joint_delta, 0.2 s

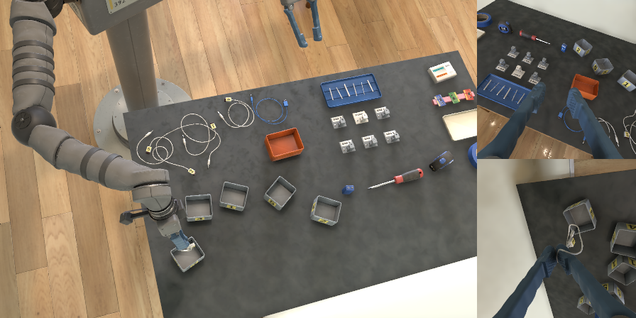R joints 84 35 -72 67 97 -95 -14, 760 -287 1030, 43 2 -90, -86 31 -40, 1. L joints -2 77 16 140 82 -82 -115, 493 360 1097, 78 -10 -61, -13 -99 0, 36. Camera 941 -390 2226, -22 28 -93, 60 80 10

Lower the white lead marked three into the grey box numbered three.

R476509499510480526493499 L500500499500500500500500
